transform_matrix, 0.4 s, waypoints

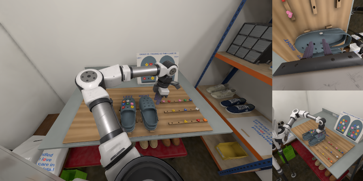R 671 21 129, -13 10 -99, -91 -40 7, 31. Base. Camera 250 26 570, 71 23 -66, 31 -95 0
matrix: 0.387 -0.913 -0.126 0.671 -0.911 -0.400 0.103 0.021 -0.144 0.075 -0.987 0.129; gripper: 0.031
base: 0.000 0.000 0.000

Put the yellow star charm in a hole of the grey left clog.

matrix: 0.389 -0.921 0.000 0.707 -0.921 -0.389 0.001 -0.107 -0.001 -0.001 -1.000 0.072
